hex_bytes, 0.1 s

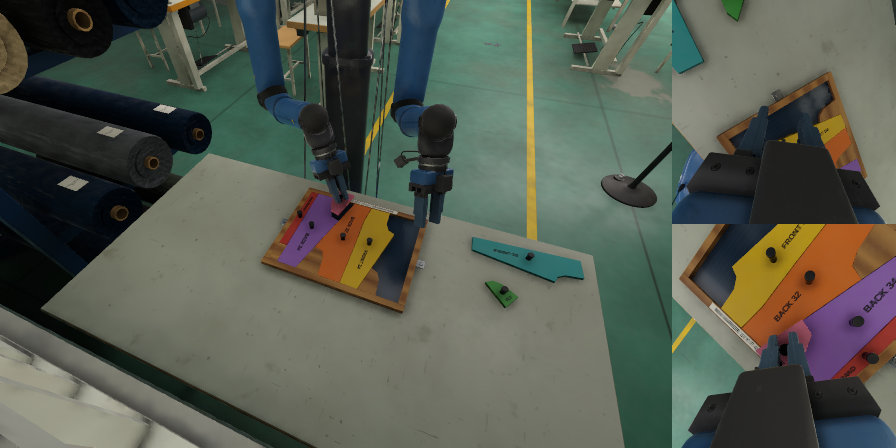R 6 615 622, 31 87 -40, -87 8 -49, 14. L 214 558 483, 0 87 -50, -84 -28 -47, 42. Base. Camera 684, -1 76 65, 100 1 0

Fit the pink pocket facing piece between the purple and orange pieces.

7DB7F08318017F57FBFFF8008008008008008008E2800800800
